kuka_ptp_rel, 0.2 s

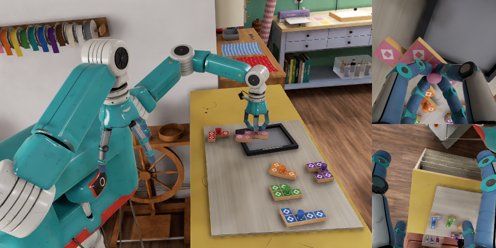R joints 122 22 -48 83 -61 115 -169, 288 32 375, 0 0 -100, 0 100 0, 126, tips 0 -73 123, 72 0 123, 0 72 123, -72 0 123. L joints 111 110 -119 92 -74 80 106, 349 622 116, 0 0 -100, -34 94 0, 13, tips 0 12 122, 12 0 122, 0 -14 122, -14 0 122. Torso joints 395. Base. Camera 752 -352 770, -52 69 -51, 82 56 -9

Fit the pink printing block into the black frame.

L: PTP_REL {A1 -3.03, A2 0.41, A3 0.17, A4 -9.83, A5 2.13, A6 0.38, A7 -1.24}
L: GRIP(0.0)
